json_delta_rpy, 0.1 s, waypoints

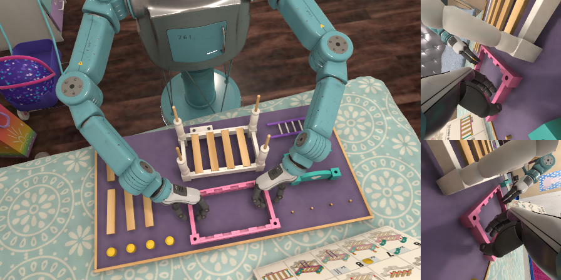R 734 -117 46, 47 0 -88, 0 100 0, 27, tips 15 26 125, 24 68 125, 6 68 126. L 733 116 45, 47 0 -88, 0 100 0, 27, tips 15 -26 124, 24 -68 125, 6 -68 125. Base. Camera 916 -65 876, -45 5 -89, 18 98 -3

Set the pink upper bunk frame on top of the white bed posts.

{"right": {"position": {"x": 0.0, "y": 0.0, "z": -14.0}, "rotation": {"roll": 0.0, "pitch": 0.3, "yaw": -0.9}, "grip": 0.13, "thumb": {"thumb_x": 0.1, "thumb_y": 7.3, "thumb_z": 0.0}, "index": {"index_x": 0.1, "index_y": -7.0, "index_z": 0.1}, "middle": {"middle_x": 0.0, "middle_y": -8.5, "middle_z": 0.1}}, "left": {"position": {"x": 0.4, "y": -0.2, "z": -15.5}, "rotation": {"roll": 0.0, "pitch": 0.3, "yaw": 0.4}, "grip": 0.14, "thumb": {"thumb_x": 0.1, "thumb_y": -5.8, "thumb_z": 0.0}, "index": {"index_x": 0.1, "index_y": 7.0, "index_z": 0.1}, "middle": {"middle_x": 0.0, "middle_y": 7.0, "middle_z": 0.1}}, "base": {"forward": 0.3, "left": 0.6, "turn_left": 0.0}}
